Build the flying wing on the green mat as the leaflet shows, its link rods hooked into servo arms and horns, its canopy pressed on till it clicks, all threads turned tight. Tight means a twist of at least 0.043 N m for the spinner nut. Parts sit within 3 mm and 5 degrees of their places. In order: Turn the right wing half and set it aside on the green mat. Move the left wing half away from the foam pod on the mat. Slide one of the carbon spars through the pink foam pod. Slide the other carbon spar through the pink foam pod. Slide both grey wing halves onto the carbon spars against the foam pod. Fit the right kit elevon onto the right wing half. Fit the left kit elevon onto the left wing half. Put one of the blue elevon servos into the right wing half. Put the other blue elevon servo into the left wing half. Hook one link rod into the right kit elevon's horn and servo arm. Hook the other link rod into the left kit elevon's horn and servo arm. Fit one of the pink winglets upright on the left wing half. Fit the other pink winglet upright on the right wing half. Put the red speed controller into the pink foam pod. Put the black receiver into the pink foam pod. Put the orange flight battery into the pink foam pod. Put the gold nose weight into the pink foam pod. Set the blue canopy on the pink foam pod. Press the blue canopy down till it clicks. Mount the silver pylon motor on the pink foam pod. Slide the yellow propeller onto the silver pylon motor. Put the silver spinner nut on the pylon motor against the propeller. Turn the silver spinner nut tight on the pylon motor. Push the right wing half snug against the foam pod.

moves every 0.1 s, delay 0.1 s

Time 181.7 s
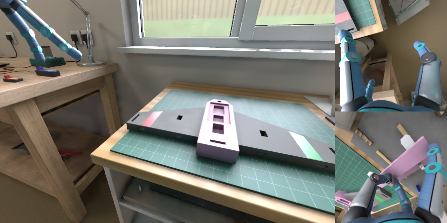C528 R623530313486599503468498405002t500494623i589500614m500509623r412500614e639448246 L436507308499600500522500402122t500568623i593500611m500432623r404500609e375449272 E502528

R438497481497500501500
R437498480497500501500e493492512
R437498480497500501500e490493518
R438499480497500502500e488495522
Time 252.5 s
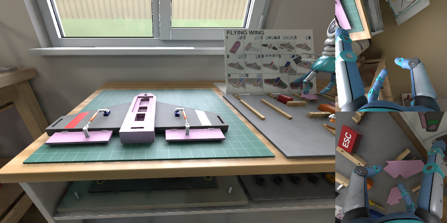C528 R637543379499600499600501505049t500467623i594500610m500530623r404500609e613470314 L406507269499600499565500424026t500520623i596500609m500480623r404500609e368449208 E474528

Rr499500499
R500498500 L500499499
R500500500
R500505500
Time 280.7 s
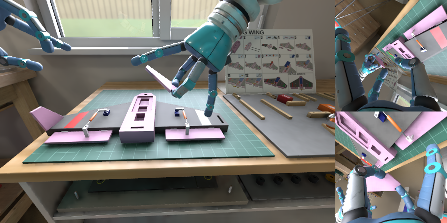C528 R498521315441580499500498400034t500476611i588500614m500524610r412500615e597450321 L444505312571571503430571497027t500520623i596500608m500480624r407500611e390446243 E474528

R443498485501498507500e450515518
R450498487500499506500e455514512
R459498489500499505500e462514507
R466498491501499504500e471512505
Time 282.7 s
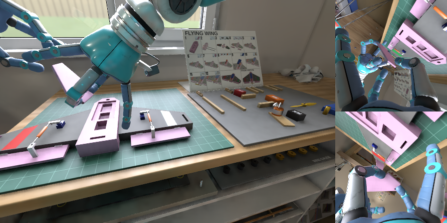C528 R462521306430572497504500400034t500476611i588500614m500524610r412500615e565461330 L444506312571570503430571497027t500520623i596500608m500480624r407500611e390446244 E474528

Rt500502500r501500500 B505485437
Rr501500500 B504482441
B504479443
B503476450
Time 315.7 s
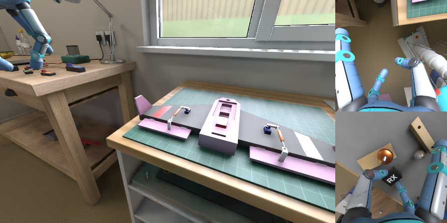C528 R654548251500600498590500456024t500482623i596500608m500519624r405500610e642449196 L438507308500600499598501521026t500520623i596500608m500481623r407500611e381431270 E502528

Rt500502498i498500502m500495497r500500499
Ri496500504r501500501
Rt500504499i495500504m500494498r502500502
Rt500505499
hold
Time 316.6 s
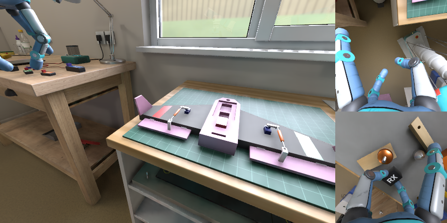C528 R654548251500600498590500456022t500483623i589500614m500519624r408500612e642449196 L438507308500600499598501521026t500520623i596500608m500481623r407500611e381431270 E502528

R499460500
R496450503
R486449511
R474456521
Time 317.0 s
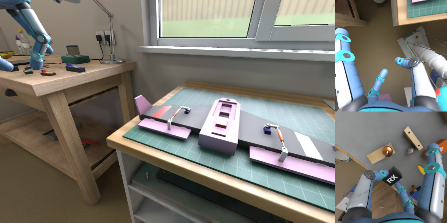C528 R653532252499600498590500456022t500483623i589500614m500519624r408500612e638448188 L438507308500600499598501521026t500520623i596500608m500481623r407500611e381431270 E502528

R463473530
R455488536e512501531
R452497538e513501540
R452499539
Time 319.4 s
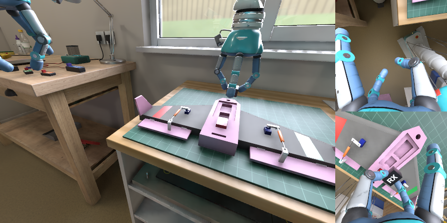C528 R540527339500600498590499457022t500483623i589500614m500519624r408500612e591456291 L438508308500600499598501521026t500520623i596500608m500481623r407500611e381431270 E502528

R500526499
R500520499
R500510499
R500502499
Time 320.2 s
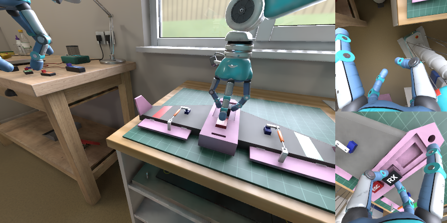C528 R539539339500600499590500457022t500483623i589500614m500519624r408500612e590463293 L438508308500600499598501521026t500520623i596500608m500481623r407500611e381431270 E502528

R498508498500501498500
R499510498
R500508499
R500504499
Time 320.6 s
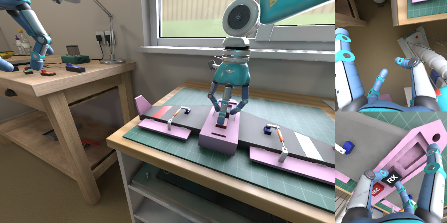C528 R539543339502600499590498456022t500483623i589500614m500519624r408500612e588465293 L438508308500600499598501521026t500520623i596500608m500481623r407500611e381431270 E502528

hold
hold
E498500
E482500
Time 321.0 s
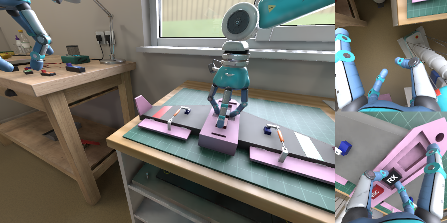C528 R539544339502600499590498456022t500483623i589500614m500519624r408500612e588466293 L438508308500600499598501521026t500520623i596500608m500481623r407500611e381431270 E502528

E452500
E418500
E394500
E386500
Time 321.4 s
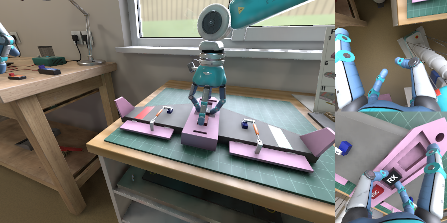C528 R520544344502600499596498471022t500483623i589500614m500519624r408500612e576465307 L426508297500600499593501537026t500520623i596500608m500481623r407500611e376431250 E493528

E399500
E428500
hold
hold
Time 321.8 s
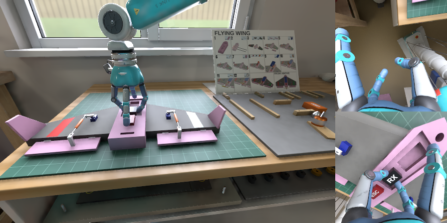C528 R468544341502600500599498515022t500483623i589500614m500519624r408500612e535466332 L403508259501600499568501573026t500520623i596500608m500481623r407500611e378431195 E468528

hold
hold
hold
hold
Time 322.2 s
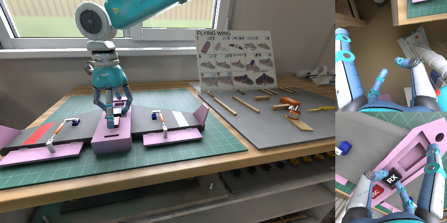C528 R461544339502600500598498521022t500483623i589500614m500519624r408500612e528465333 L401508253501600499564501577026t500520623i596500608m500481623r407500611e380431188 E464528

Rt500503499
Rt500501499m500497499
Rt500500499m500501500
Rt500499500m500502500
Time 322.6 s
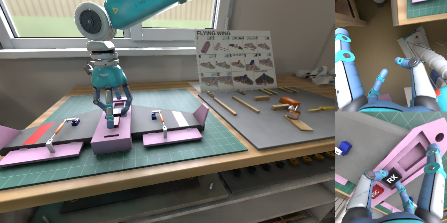C528 R461544339502600500598498521023t500482623i589500614m500519624r408500612e528465333 L401508253501600499564501577026t500520623i596500608m500481623r407500611e380431188 E464528

Rt500497500m500503500
Rm500503500
Rt500497500i501500499r499500499
Ri504500497m500501500r498500498
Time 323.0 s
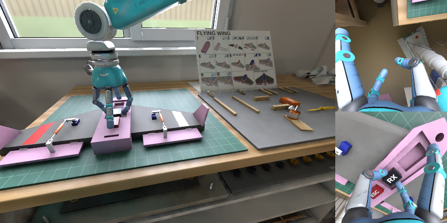C528 R461544339502600500598498521028t500480623i589500614m500521624r408500612e528465333 L401508253501600499564501577026t500520623i596500608m500481623r407500611e380431188 E464528

Ri506500496r497500497
R500491499
R500480500i503500497
R505466501t500494500i502500498m500506499
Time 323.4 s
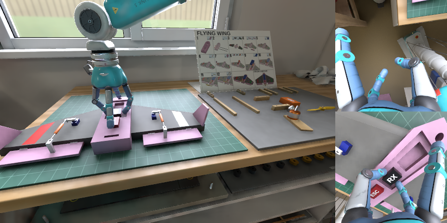C528 R461543339502600500598498521031t500478623i594500610m500522624r409500613e529465333 L401508253501600499564501577026t500520623i596500608m500481623r407500611e380431188 E464528

R512455502
R527457506t500495500e529472506
R545470509e544475508
R557484511499501500500
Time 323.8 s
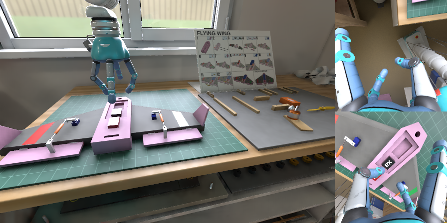C528 R467527341502600500598498521041t500473623i596500609m500527623r409500613e536455335 L401508253501600499564500577026t500520623i596500608m500481623r407500611e380431188 E464528

R561493511499502500500
R562498511
R562499511500501499500
R562499512500502499500
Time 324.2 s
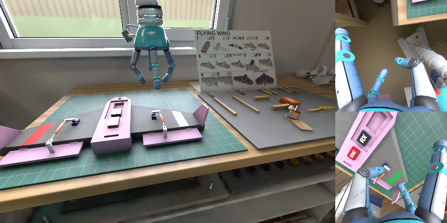C528 R492523346502600499598499519043t500472623i596500609m500528623r409500613e561450338 L401508253501600499564501577026t500520623i596500608m500481623r407500611e380431188 E464528

R562498512500502500500
R562498512e553495483
R562498512500501500500
R561499512
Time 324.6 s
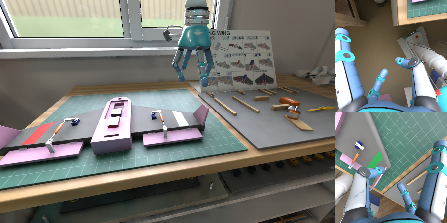C528 R519523352501600499599499517043t500472623i596500609m500528623r409500613e585448333 L401508253501600499564501577026t500520623i596500608m500481623r407500611e380431188 E464528

R562499512500502499500
R562499512
R562499512500501500500
R562499512500501500500
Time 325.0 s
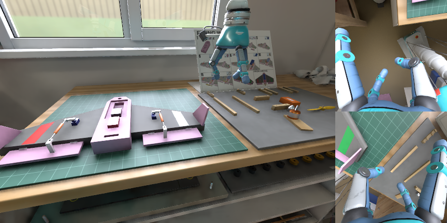C528 R546523358502600499599499515043t500472623i596500609m500528623r409500613e605448322 L401507253501600499564501577026t500520623i596500608m500481623r407500611e380431188 E464528

R562499512500502500500
R561499513
R562499513500501500500
R562499512500501499500
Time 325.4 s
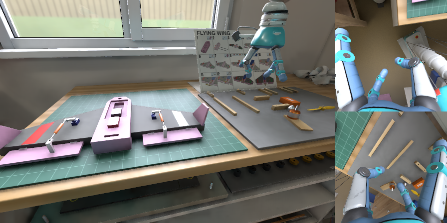C528 R572523364501600499599500513043t500472623i596500609m500528623r409500613e617448311 L401507253501600499564501577026t500520623i596500608m500481623r407500611e380431188 E464528

R561499512500502499500
R557502511
R552506510500501500500
R541513508
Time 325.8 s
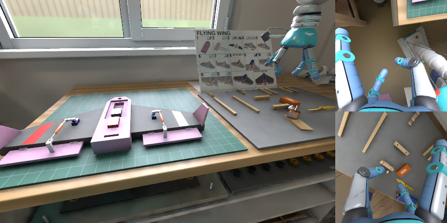C528 R598524369501600498599499510043t500472623i596500609m500528623r409500613e621447305 L401507253501600499564500577026t500520623i596500608m500481623r407500611e380431188 E464528

R527521505
R515527502
R506530501
R502528500
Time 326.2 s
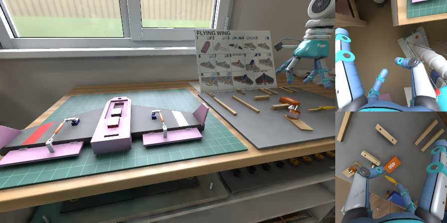C528 R612532372501600498599500510043t500472623i596500609m500528623r409500613e620449307 L401507253501600499564500577026t500520623i596500608m500481623r407500611e380431188 E464528

R500523499
R500515499
hold
hold
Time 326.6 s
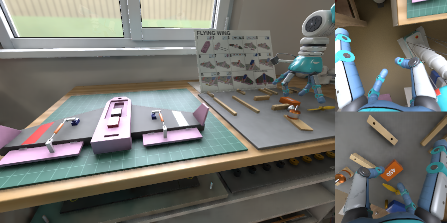C528 R612543372501600498599499510043t500472623i596500609m500528623r409500613e618451311 L401507253501600499564501577026t500520623i596500608m500481623r407500611e380431188 E464528

hold
hold
R500500499
R499504499
R499509499
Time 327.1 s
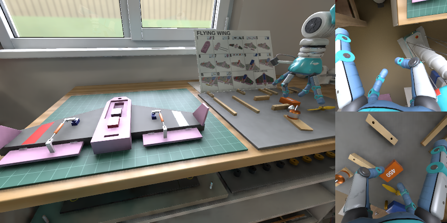C528 R612543372501600499599499510043t500472623i596500609m500528623r409500613e618451311 L401507253501600499564501577026t500520623i596500608m500481623r407500611e380431188 E464528

R499510500
R499508500
R500504499
hold
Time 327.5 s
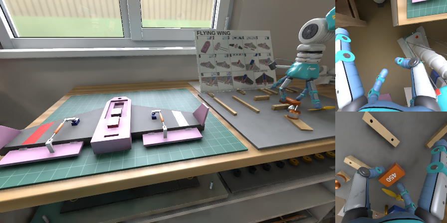C528 R611547372501600498599499510043t500472623i596500609m500528623r409500613e617453313 L401507253501600499564501577026t500520623i596500608m500481623r407500611e380431188 E464528

hold
R500499500t500505500m500496500r495500496
hold
Rt500505500m500496500
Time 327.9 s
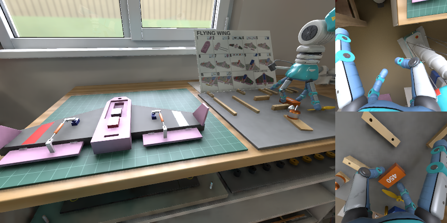C528 R611548372501600498599499510039t500474623i596500609m500527623r407500612e617453313 L401507253501600499564501577026t500520623i596500608m500481623r407500611e380431188 E464528

Rt500505500m500496500
Rt500505500m500496500
Rt500505500m500496500
Rt500505500m500496500
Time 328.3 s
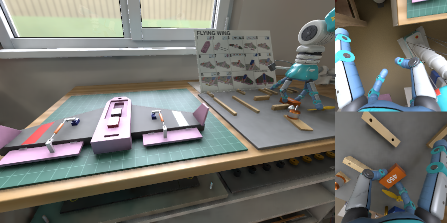C528 R611548372501600498599499510029t500480623i596500609m500523623r404500609e617453313 L401507253501600499564501577026t500520623i596500608m500481623r407500611e380431188 E464528

Rt500502499m500498499
Rt500504497i497500503m500494497r502500501
Ri495500504r504500503
Rt500505498i495500504m500493498r504500504
Ri495500504r505500504
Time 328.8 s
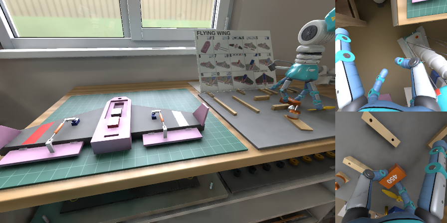C528 R611548372501600498599499510026t500482623i594500610m500522623r406500611e617453313 L401507253501600499564501577026t500520623i596500608m500481623r407500611e380431188 E464528

Ri495500504r505500504
Ri495500504r505500503
Ri497500502r504500503
R500497500
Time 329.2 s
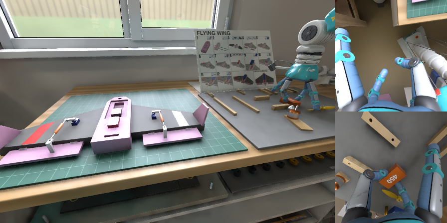C528 R611548372501600498599499510026t500482623i588500615m500522623r412500615e617453313 L401507253501600499564501577026t500520623i596500608m500481623r407500611e380431188 E464528

R500486500
R499473500
R493459499i499500501
R484451498
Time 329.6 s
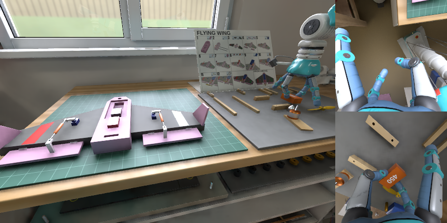C528 R611543372501600499599499510026t500482623i587500616m500522623r414500617e618451311 L401507253501600499564501577026t500520623i596500608m500481623r407500611e380431188 E464528

R467459496
R450474494500499500500i501500499m500493497
R440488493
R436495493499499500500
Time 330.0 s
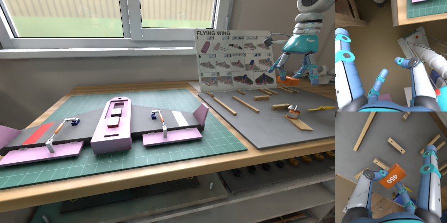C528 R597526371501600499599499511026t500482623i586500617m500522623r414500617e620448307 L401507253501600499564501577026t500520623i596500608m500481623r407500611e380431188 E464528

R435498493500498501500i499500500
R436499493500498501500
R436499492e475502526
R436499492500499500500e471501527
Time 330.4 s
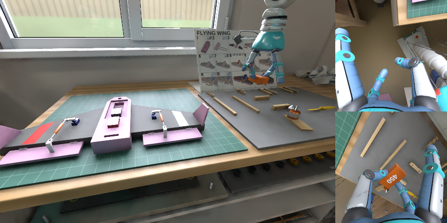C528 R570525367501600499599499513026t500482623i586500616m500521623r414500617e614449315 L401507253501600499564501577026t500520623i596500608m500481623r407500611e380431188 E464528

R436498493e468504527
R437499492500499501500
R437498493500498501500
R436498493
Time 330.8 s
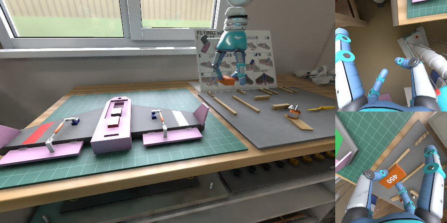C528 R542525364501600499599499514026t500482623i585500616m500521623r414500617e600451327 L401507253501600499564501577026t500520623i596500608m500481623r407500611e380431188 E464528

R437499492500499500500
R437499492500498500500e448504519
R437498493e446503515
R437498493500499501500e445505511
